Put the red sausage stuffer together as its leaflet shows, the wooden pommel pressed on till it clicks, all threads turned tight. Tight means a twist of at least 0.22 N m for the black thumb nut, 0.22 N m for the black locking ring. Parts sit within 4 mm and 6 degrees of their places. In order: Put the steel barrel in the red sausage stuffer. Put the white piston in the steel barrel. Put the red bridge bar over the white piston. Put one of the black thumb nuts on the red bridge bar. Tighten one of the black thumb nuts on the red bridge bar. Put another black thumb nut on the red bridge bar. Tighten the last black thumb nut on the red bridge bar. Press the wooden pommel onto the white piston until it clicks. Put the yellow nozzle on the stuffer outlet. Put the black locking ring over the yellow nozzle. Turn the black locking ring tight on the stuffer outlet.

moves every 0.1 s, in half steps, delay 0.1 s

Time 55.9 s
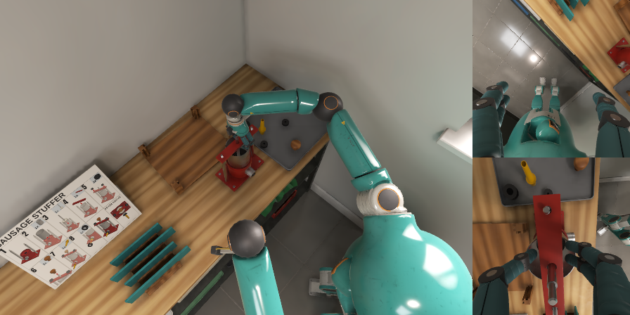C562 R493762407507600504572498430044t500469645i512530646m488530646e563705402 L499712286500600500506500600126t500575645i512426647m488426647e522684223

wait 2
R500490500
R500476500m500501500
R500456500
R505440503
R514438513500502500500
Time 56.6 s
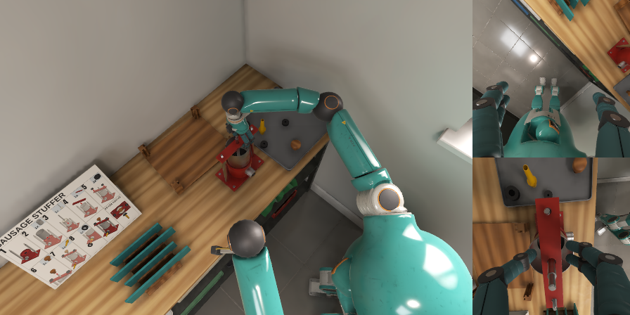C562 R493756407507600504572498430045t500469645i512530646m488531646e563704401 L499712286500600500506500600126t500575645i512426647m488426647e522684223

R524444525500504500500
R539464541500506500500
R551484556501508502500
R562504566501510502500
R566514571499512502500
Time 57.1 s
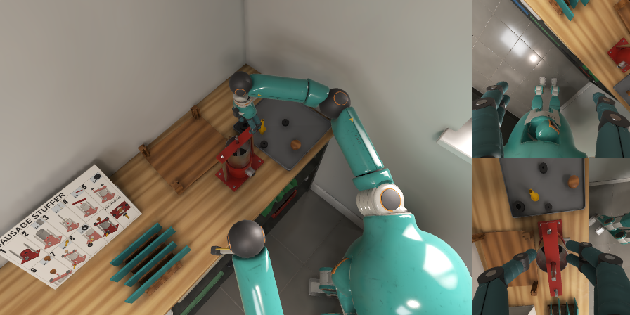C562 R501744415506600504568498427045t500469645i512530646m488531646e570702403 L499712286500600500506500600126t500575645i512426647m488426647e522684223

R566524571499512502500
R563530568501510502500
R559538562500510500500
R554546560500512500500
R551554556499512502500
